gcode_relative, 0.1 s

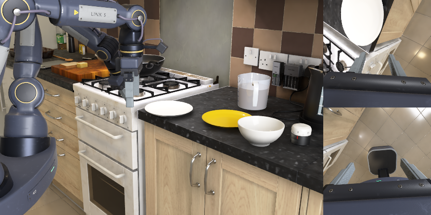R 443 50 1104, 0 0 -100, 0 -100 0, 110. L 384 411 1010, 30 42 -86, -39 -77 -51, 54. Camera 595 -955 1398, -7 95 -31, 100 7 0

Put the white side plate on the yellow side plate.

T2 G91 G1 X12.2 Y0.9 Z-14.0 A3.0 B-1.1 C-2.8 S54.0
